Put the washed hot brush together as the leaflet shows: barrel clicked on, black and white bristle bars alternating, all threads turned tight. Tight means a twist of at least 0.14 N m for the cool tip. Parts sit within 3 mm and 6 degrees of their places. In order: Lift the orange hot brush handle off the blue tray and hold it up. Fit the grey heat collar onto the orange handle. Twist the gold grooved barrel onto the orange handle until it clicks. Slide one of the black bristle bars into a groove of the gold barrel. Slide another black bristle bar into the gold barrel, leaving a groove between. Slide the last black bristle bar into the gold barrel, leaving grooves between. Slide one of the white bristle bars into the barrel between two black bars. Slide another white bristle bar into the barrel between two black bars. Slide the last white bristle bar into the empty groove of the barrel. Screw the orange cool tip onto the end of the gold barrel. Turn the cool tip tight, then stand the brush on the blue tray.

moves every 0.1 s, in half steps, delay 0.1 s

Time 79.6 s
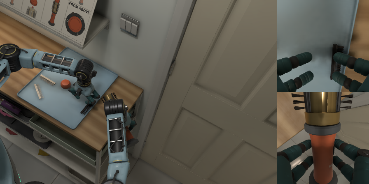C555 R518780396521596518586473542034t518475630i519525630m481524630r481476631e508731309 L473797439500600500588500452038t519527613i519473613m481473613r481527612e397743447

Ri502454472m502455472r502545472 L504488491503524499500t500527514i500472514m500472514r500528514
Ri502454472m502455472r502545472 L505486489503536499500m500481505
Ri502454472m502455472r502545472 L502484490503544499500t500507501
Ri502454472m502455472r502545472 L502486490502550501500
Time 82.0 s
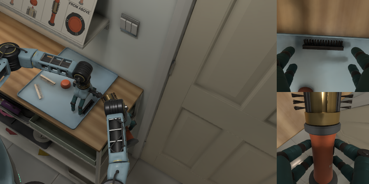C555 R518780396521596518586473542034t518475630i519525630m481524630r481476631e508731309 L473794434500600501453501412102t518559631i519441631m481441631r481559631e397742447

Ri502454472m502455472r502545472
Ri502454472m502455472r502545472
Ri502454472m502455472r502545472
Ri502454472m502455472r502545472
Ri502454472m502455472r502545472 L498508499
Ri502454472m502455472r502545472 L500520500499500502500
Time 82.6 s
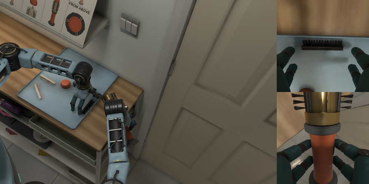C555 R518780396521596518586473542034t518475630i519525630m481524630r481476631e508731309 L473794434500600500452501412102t518559631i519441631m481441631r481559631e397742447

Ri502454472m502455472r502545472 L500526500
Ri502454472m502455472r502545472 L501524498
Ri502454472m502455472r502545472 L499516497
Ri502454472m502455472r502545472
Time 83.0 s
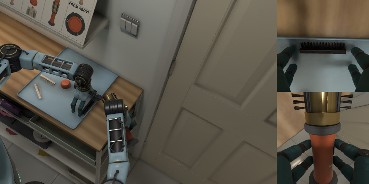C555 R518780396521596518586473542034t518475630i519525630m481524630r481476631e508731309 L473798434499600500452500412102t518559631i519441631m481441631r481559631e397743447

Ri502454472m502455472r502545472
Ri502454472m502455472r502545472 Lt500496500i500504500m500504500r500495500
Ri502454472m502455472r502545472 Lt500495500i500506500m500506500r500494500
Ri502454472m502455472r502545472 Lt500495500m500506500r500494500
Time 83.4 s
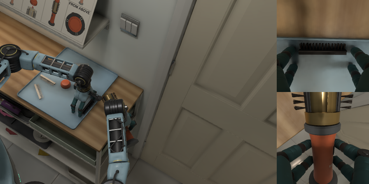C555 R518780396521596518586473542034t518475630i519525630m481524630r481476631e508731309 L473799434499600500452500412095t518556631i519444631m481444631r481555631e397744447

Ri502454472m502455472r502545472 Lt500495500i500506500m500506500r500494500
Ri502454472m502455472r502545472 Lt500499500i500502500m500502500r500497500
Ri502454472m502455472r502545472 Lt500495501i500508501m500508501r500491501
Ri502454472m502455472r502545472 L498498499t500493501i500511501m500510501r500490501
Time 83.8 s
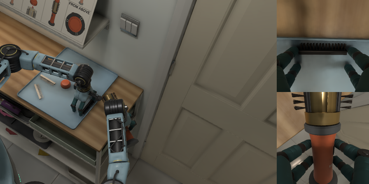C555 R518780396521596518586473542034t518475630i519525630m481524630r481476631e508731309 L473799434499600500452500412087t518552631i519449631m481449631r481550631e397744447

Ri502454472m502455472r502545472 L493498501r500491501
Ri502454472m502455472r502545472 L484498506t500493500m500507500r500494500
Ri502454472m502455472r502545472 L476498511m500503500r500497500
Ri502454472m502455472r502545472 L467498516t500495500i500507501m500499500r500501500
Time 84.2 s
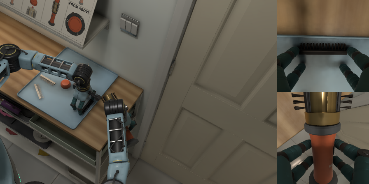C555 R518780396521596518586473542034t518475630i519525630m481524630r481476631e508731309 L471799435500600500452500412085t518551631i519449631m481459632r481541632e395743447

Ri502454472m502455472r502545472 L464498517t500497500i500506500m500496500r500503500
Ri502454472m502455472r502545472 L470498515i500505500
Ri502454472m502455472r502545472 L479498508t500499500i500502500m500499500r500501500
Ri502454472m502455472r502545472 Lt500501500i500499500m500502500r500499500
